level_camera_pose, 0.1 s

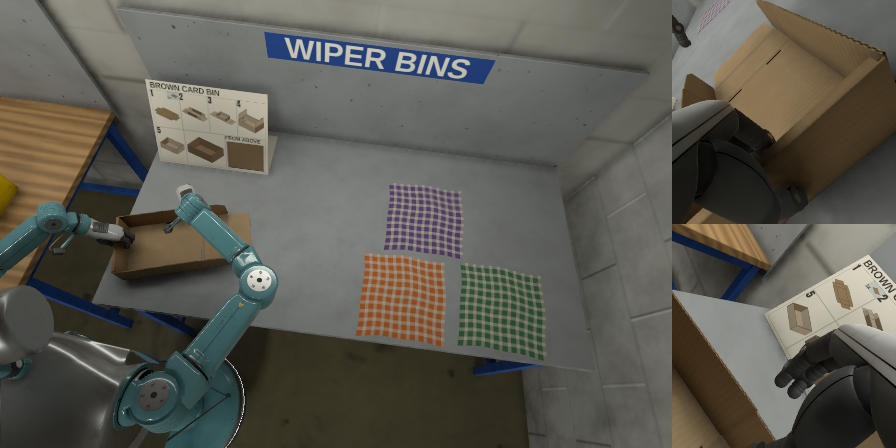R -416 1027 562, -6 99 12, -47 -14 87, 55, tips 15 12 124, 21 81 126, 4 82 125. L -660 1122 461, -5 100 -2, -98 -5 -18, 4, tips 16 -38 123, 21 -57 124, 4 -58 123. Base. Camera 1978, 4 90 44, 100 -5 0
R396757391494599512453486587055t500500500i500500500m500500500 L335781365495600498402495482004t500500500i500500500m500500500 B500500500

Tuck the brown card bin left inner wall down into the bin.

R403756388494599510448488585055 L335781365495600498401495484000t501484493i499512495m500504499
